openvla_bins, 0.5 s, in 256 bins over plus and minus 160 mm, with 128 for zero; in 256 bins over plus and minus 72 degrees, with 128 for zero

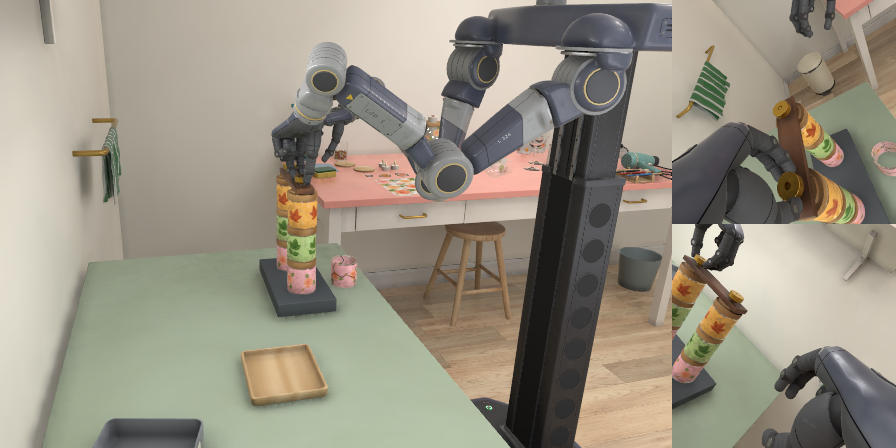R -47 -178 1456, -36 93 2, -67 -24 -70, 40, tips 15 19 124, 24 74 125, 6 74 125, -10 40 66, -22 39 59. L -65 -95 1121, -3 95 32, 50 29 -82, 22, tips 15 -27 124, 24 -65 125, 6 -65 125, -10 -43 56, -22 -42 51. Base. Camera 1344, 3 -95 -32

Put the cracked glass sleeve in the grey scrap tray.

128 128 128 128 128 128 107 128 128 128 128 128 128 128 128 128 128 128 128 128 128 128 128 127 128 128 146 135 71 128 138 130 129 120 130 128 121 130 128 128 128 128 128 128 128 128 128
